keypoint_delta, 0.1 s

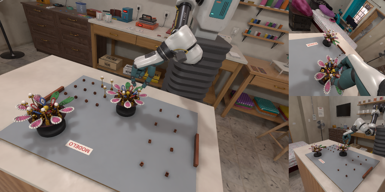R 32 312 483, -7 100 -2, -100 -7 -5, 10, tips 15 29 125, 15 65 126, 6 44 74, -10 40 66, -22 39 59. Base. Camera 475, 10 60 79, 99 -16 0

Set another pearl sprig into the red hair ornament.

R473488529505500501496500503t500500500i500501500m500500499r500500500l500500500 B500500500
